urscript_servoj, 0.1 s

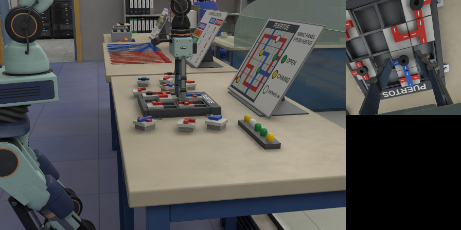R joints 4 33 -16 105 13 44 -11, 491 -131 898, -1 1 -100, 26 97 0, 56. Torso joints 350. Base. Camera -114 -1401 1217, 40 88 -27, 91 -42 0
servoj([0.0616, 0.5743, -0.2768, 1.8402, 0.2199, 0.7656, -0.1958])
rq_move(152)
set_torso([0.350])
set_base([0.000, 0.000, 0.0000])

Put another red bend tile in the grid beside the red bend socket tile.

servoj([0.0421, 0.5360, -0.2850, 1.8527, 0.2071, 0.7897, -0.1761])
